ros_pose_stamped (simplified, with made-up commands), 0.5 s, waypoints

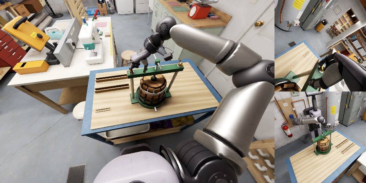R 451 -76 1169, 0 0 -100, 5 100 0, 31, tips 13 8 104, 13 67 105, 6 37 62, -8 33 55. Base. Head -10 56. Camera 121 -15 1489, 55 -10 -83, -17 -98 0
pose: {position: {x: 0.4507, y: -0.0761, z: 1.1686}, orientation: {x: 0.023, y: 1.000, z: 0.001, w: 0.001}}
gripper: {position: 0.0309}
thumb: {thumb_x: 0.0126, thumb_y: 0.0081, thumb_z: 0.1045}
index: {index_x: 0.0129, index_y: 0.0668, index_z: 0.1054}
middle: {middle_x: 0.0056, middle_y: 0.0365, middle_z: 0.0622}
ring: {ring_x: -0.0083, ring_y: 0.0334, ring_z: 0.0550}
base: {forward: 0.0000, left: 0.0000, turn_left: 0.000}
head: {pan: -0.174, tilt: 0.973}

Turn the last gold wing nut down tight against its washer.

pose: {position: {x: 0.4624, y: -0.0599, z: 1.1678}, orientation: {x: -0.008, y: 1.000, z: 0.001, w: 0.000}}
gripper: {position: 0.0340}
thumb: {thumb_x: 0.0126, thumb_y: 0.0084, thumb_z: 0.1043}
index: {index_x: 0.0134, index_y: 0.0731, index_z: 0.1055}
middle: {middle_x: 0.0056, middle_y: 0.0365, middle_z: 0.0624}
ring: {ring_x: -0.0083, ring_y: 0.0343, ring_z: 0.0544}
base: {forward: -0.0001, left: 0.0001, turn_left: 0.000}
head: {pan: -0.175, tilt: 0.973}
